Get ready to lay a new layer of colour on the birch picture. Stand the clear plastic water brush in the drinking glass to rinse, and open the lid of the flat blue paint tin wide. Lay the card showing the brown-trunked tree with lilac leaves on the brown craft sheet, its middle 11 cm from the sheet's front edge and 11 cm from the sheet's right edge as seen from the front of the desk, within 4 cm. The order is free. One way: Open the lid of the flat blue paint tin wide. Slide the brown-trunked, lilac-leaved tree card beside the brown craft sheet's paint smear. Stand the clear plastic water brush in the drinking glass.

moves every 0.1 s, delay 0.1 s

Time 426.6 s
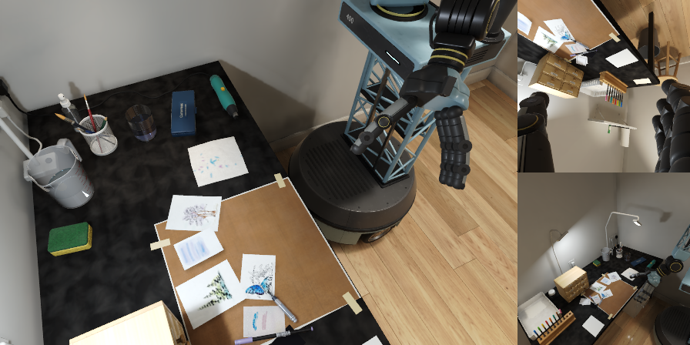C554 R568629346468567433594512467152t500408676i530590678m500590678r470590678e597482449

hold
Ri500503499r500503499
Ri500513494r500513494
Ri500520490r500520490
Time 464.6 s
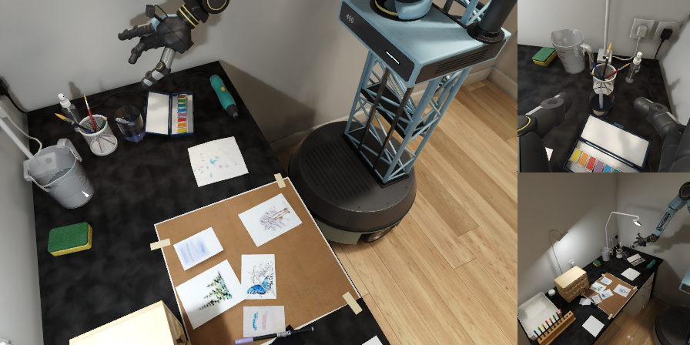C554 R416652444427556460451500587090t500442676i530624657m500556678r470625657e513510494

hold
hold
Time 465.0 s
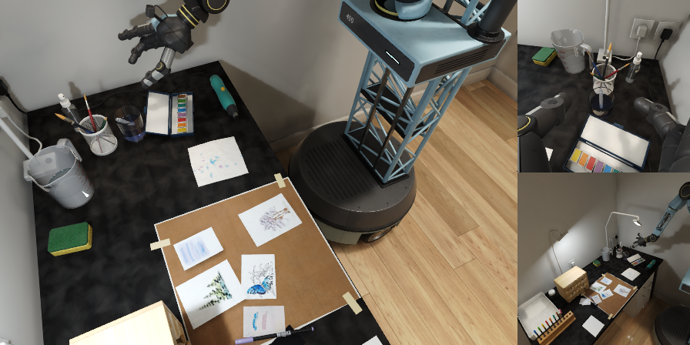C554 R416652444427556460451500587090t500442676i530624657m500556678r470625657e513510494

done
